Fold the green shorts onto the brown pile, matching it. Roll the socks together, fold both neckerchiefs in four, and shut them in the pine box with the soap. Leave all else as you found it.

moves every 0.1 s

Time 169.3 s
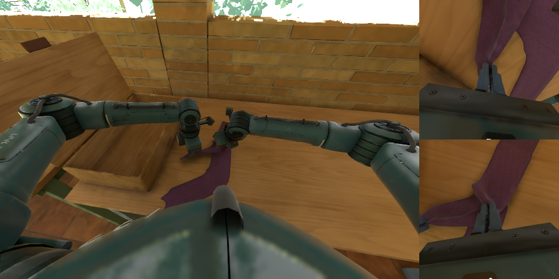C548 R509615353485590541594500534004e587555302 L477615338493600504538506408004e409548314 E505548

R495500465496500499500 L495500466498500500500
R495501466496500499500 L495500466
R494501466496500499500e500501500 L495501466498499499500
R494501465496500499500e498500501 L495501465
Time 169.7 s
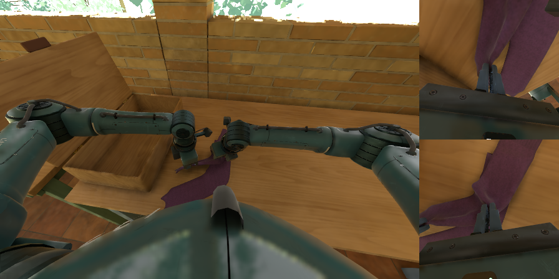C548 R507615338487592536594500534004e588556302 L475615323494600502538504408004e404550312 E505548

R494502465496500499500 L495503465499500500500
R494505465496500499500 L494505465e494502496
R494507467497500498500 L493507467
R493509469497500498500 L493509469
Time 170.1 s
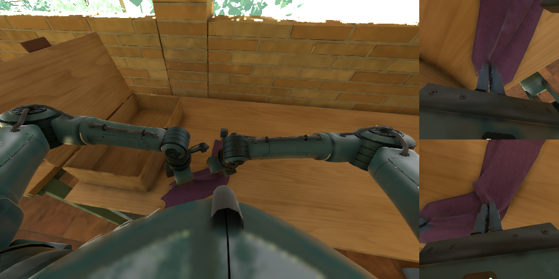C548 R505617323489594532594500533004e586558302 L472617308494600502538504408004e401551309 E505548

R492511474497500499500 L493512474
R492512480497500499500 L493513480
R493511486 L493512486
R494509491 L494510491
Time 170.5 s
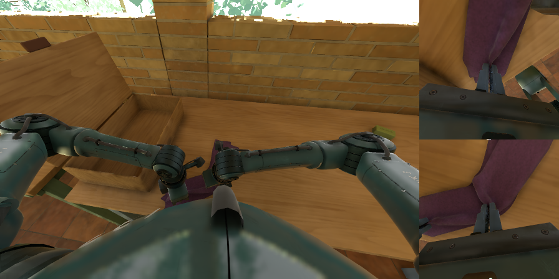C548 R501621314491595528594500533004e582563302 L469622299494600501538504408004e399555307 E505548

R497506495499500500500 L497506495
hold
hold
hold
L499500499
